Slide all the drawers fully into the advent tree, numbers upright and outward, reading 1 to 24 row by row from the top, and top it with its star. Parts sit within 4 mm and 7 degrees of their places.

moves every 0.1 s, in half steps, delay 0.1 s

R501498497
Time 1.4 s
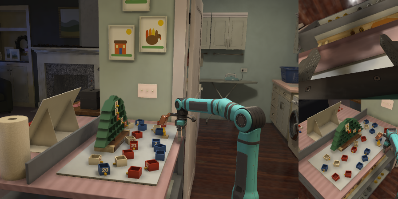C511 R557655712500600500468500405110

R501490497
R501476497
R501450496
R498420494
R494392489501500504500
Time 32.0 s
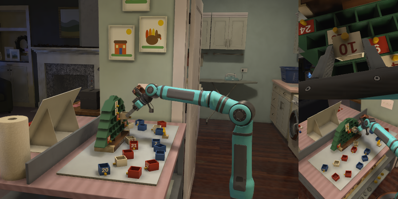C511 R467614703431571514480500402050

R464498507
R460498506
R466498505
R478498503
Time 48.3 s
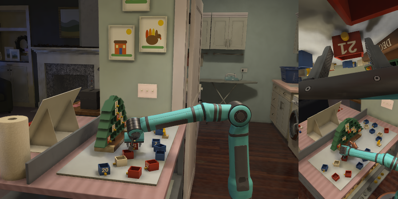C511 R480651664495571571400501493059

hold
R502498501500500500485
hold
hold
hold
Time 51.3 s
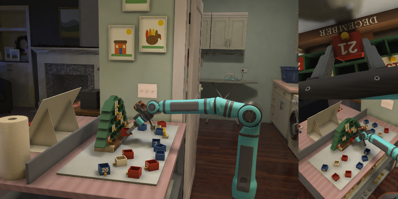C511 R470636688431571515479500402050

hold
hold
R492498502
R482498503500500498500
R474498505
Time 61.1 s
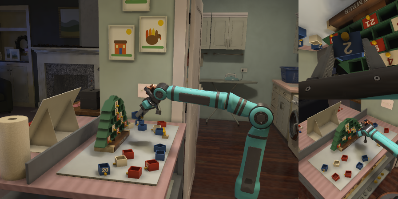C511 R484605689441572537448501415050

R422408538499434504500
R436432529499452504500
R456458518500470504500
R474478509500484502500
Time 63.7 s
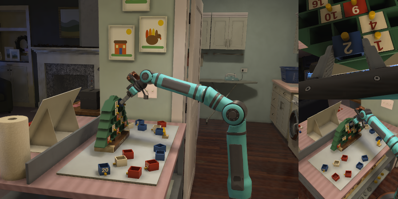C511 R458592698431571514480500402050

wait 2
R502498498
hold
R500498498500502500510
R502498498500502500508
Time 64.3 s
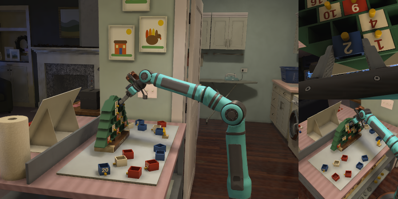C511 R458592698431571514480500402050

hold
hold
R512498496
R528500493
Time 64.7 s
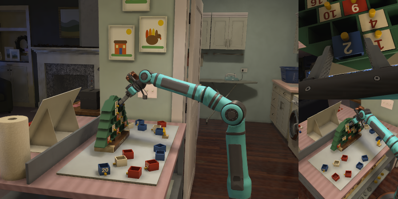C511 R458592698431571515479500402058

R538500491
R536500493
R522500495
hold
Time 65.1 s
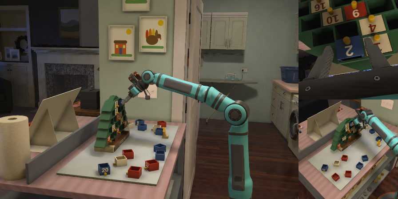C511 R463592697431571515479500402058

R502498498500500500463
R498498500
R490498502
R480498503
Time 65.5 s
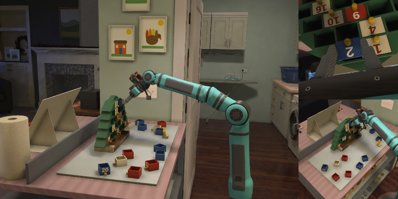C511 R463592696431571515479500402023

R472498505
R470496505
R476496503
R482498503
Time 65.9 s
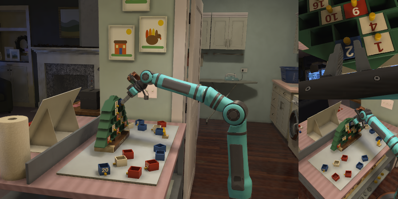C511 R459592697431571515479500402021

hold
hold
R500496498
hold
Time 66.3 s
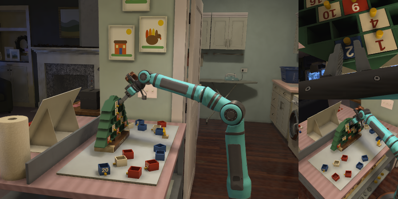C511 R457592698431571515479500402021

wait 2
R516500497500496500500
R532502491500492500507
R561512480500484500500
R584524468500476500519
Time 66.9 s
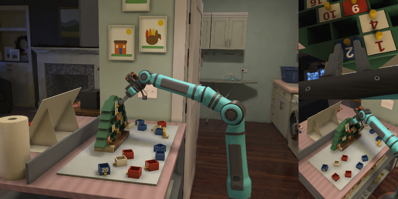C511 R459593697431571513482500402028

R604548456500466500500
R617566446500458500514
R621580438500452500500
R623588435500450500508
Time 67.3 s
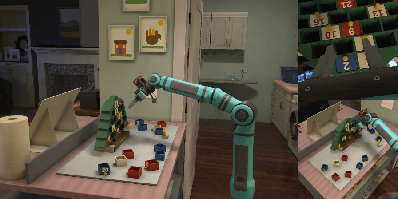C511 R476601690429571499501500400055

R620592433500448500500
R621592434501448498500
R620592434499448497500
R621592434499448497500
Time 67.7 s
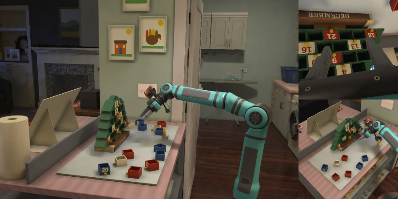C511 R493614681431570481527501404063

R620592433499448497500
R618592435500450497503
R607586440500454497500
R591578450500460497500
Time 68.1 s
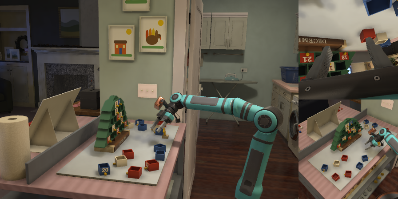C511 R516632668441571461556501417066

R565562465499470498500
R543544477499482498500
R522524490499490498500
R511510495
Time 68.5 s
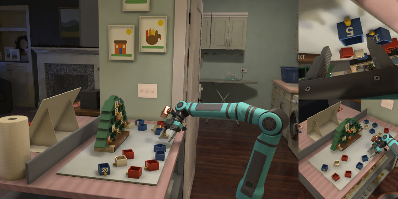C511 R526642663448570452568500427066

hold
hold
R502498499
hold
R498502497
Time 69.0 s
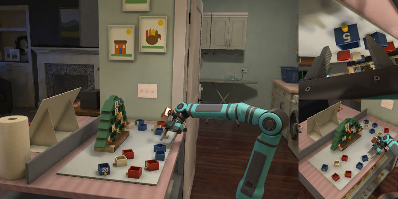C511 R527643662450571450570500428066

R496508493
R490518487
R481530481
R479536478500500500493
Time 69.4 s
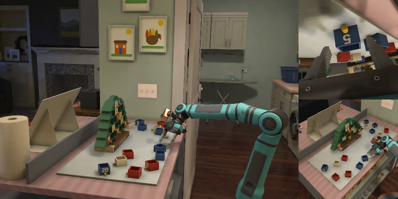C511 R525646661450571450570499428066

R481532481
R489520486
R496510493
hold
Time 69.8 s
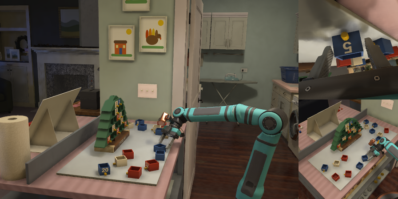C511 R522651658450571450570499428059

hold
hold
R502498499500500500486
hold
hold
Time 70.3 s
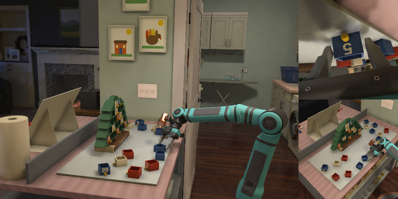C511 R522651658450571450570499428050

hold
hold
R502498499501500502493
R502498499501500502504
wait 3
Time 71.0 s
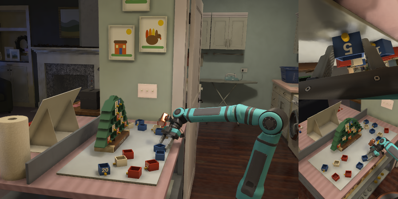C511 R522651658449571451570500428050

hold
R500486500500504500500
R495472503500508500500
R484450512500518500500
R469432522500526500500
R448418540500538500500
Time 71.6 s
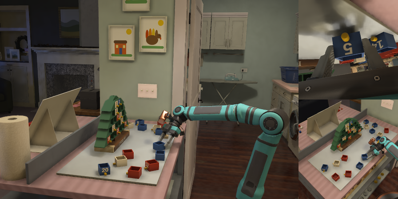C511 R521646659447571454565500424050

R429412555500546500500
R414410565501552502500
R407412570501554501500
R404412572501554501500
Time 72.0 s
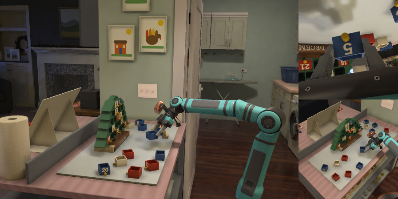C511 R507630670436571471541499409050

R403412574502556501500
R402412574501556503500
R403414574501556503500
R403416572501554503500
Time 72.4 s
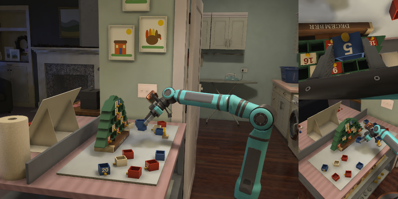C511 R490616682431572493510499401050

R407422568501550503500
R415434557501542502500
R430448545502532502500
R449466529502520500500
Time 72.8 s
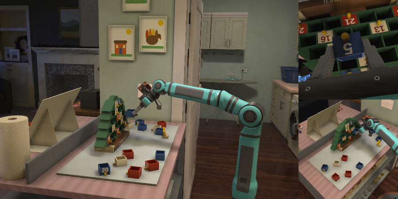C511 R475605693431571511484500401050

R468480517
hold
R496496500500502502500
R500498498
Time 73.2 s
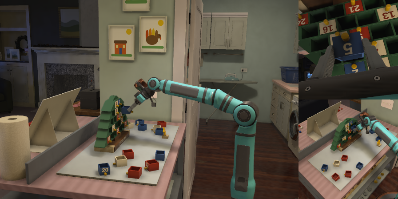C511 R471603695431571514480500402050

hold
hold
R490498502
R480498505
R474498507
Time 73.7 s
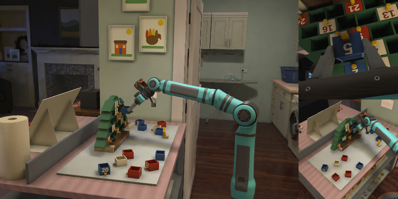C511 R471603695431571514479500402050

R474498507
R480496503
R480498503
R472498505
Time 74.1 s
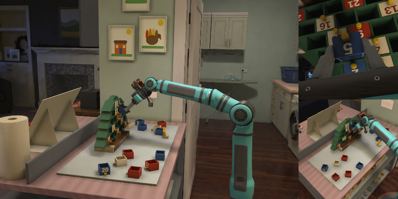C511 R466603696431571514480500402050

R464498507
R462498509
R466498507
R478498503
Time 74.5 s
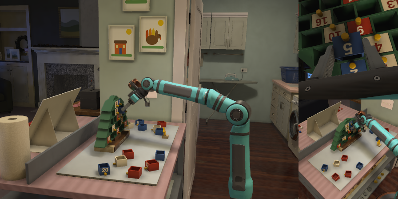C511 R461603697431571514480500402050

hold
hold
hold
R502498498500500500510
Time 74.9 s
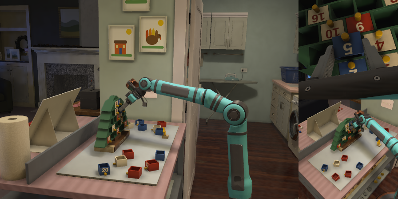C511 R458603698431571514479500402050

R502498498500500498508
hold
R502496500
R504496498
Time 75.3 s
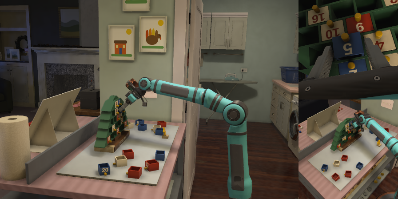C511 R458603698432572514479500402058

R518498497
R532500493
R536498491
R528498493
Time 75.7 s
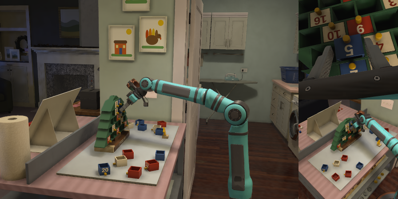C511 R460603697432572514480500402058

R514498497
R506500498500500500463
R500498500
R496498500
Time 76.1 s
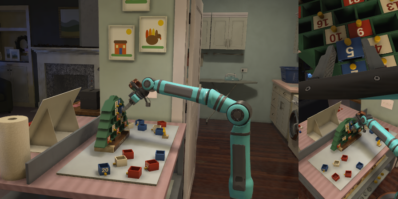C511 R463603697432571514480500402027

R486498501
R476498503
R472498505
R474498505
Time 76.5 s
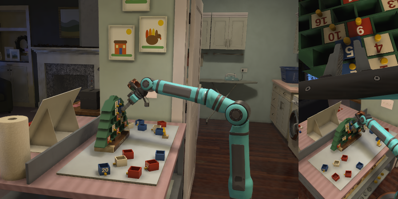C511 R459603698432572514479500402021

R482496503
R488496502
R494496500
hold
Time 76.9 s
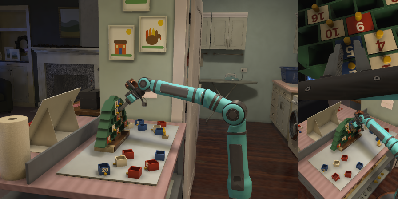C511 R457603698432572514479500402021

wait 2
R512498494500496502500
R526500491500488502506
R551506476500476502500
R572514462500464500511
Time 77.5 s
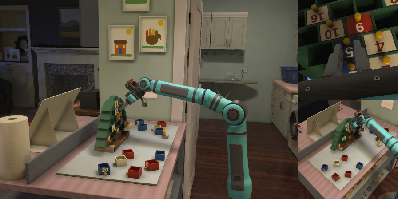C511 R459604697431571512483500401027

R588530442500450500500
R596542425500438500512
R597552413500430500500
R595558406500426500510
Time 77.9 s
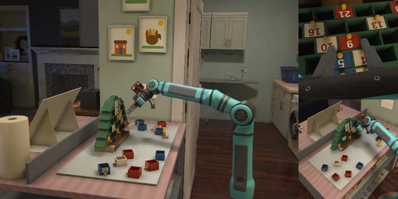C511 R471608690430571495507500400050

R594560403498424499500
R594562402498422499505
R595562401498422499500
R595560400500422497500
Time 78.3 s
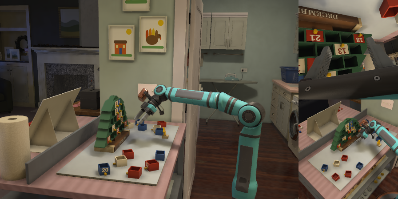C511 R486618674438571467547500412065

R595560402500424497500
R594562401499424498500
R595562403499424498500
R592562404499424498500
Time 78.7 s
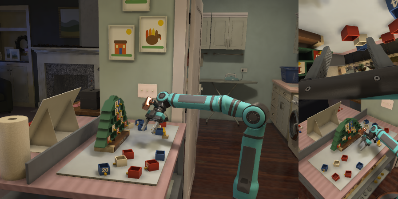C511 R501628658458571444580501440065

R583560416499432496500
R572556427499442496500
R552544449498458498500
R536532466500472498500
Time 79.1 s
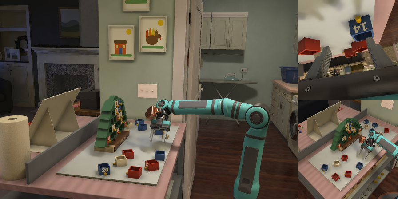C511 R516640642485571431598500479065

R519518483
R509508493500494498500
hold
hold
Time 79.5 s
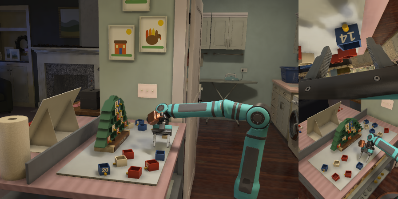C511 R520643639492571430599500488065

hold
R502498498
R503502496
R501508490
R500520482
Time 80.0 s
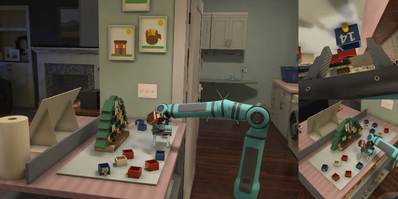C511 R520644639492571430599499488065

R498532471500498500500
R498536467500498500494
R498532471
R501520480
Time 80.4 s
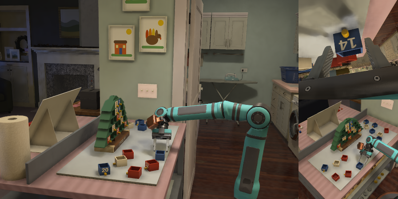C511 R519649635493571430599499489059

hold
hold
hold
R502498500500500500486
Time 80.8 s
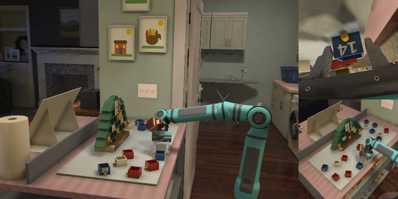C511 R519651633493571430599499489059

hold
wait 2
R500498498500500502493
R500498498500500502504
hold
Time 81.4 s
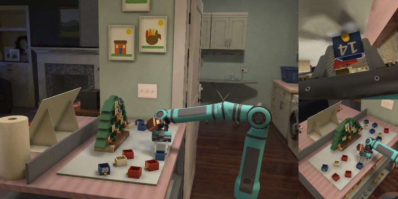C511 R519651633493571430599499489050

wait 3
R502488502500506500500
R497476506500512500500
R486458516500528500500
R470448531502544500500
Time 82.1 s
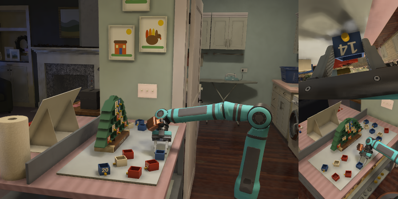C511 R519649633491571430599500486050

R448444552502564500500
R429446571500578502500
R415452587500588502500
R406456594500592502500
